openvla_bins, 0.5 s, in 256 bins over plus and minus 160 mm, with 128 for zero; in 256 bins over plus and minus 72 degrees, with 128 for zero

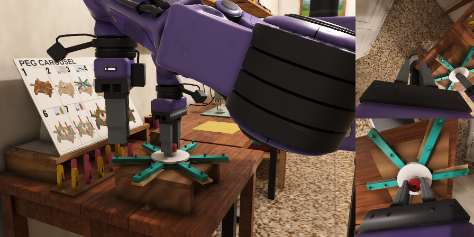R -18 68 776, 1 98 20, -45 18 -87, 30. L -98 24 511, 0 98 21, -2 -21 98, 28. Base. Camera 346, -1 -98 -21

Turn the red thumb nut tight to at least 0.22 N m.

127 128 128 128 127 128 120 128 128 128 128 128 128 75 128 128 128
